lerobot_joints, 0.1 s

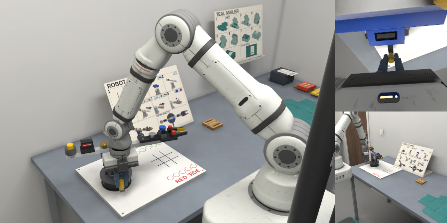R joints -27 46 110 0 25 47, 506 229 80, 0 0 -100, -33 -94 0, 18. Torso joints 582. Base. Camera -296 705 827, 68 -57 -45, -63 -77 2
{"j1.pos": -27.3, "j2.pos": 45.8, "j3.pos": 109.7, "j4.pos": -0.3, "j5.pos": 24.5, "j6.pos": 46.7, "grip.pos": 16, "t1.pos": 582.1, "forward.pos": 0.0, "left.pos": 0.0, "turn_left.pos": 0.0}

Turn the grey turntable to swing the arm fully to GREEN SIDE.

{"j1.pos": -26.1, "j2.pos": 45.1, "j3.pos": 111.3, "j4.pos": -0.3, "j5.pos": 23.6, "j6.pos": 38.0, "grip.pos": 0, "t1.pos": 582.2, "forward.pos": -0.1, "left.pos": 0.0, "turn_left.pos": 0.0}
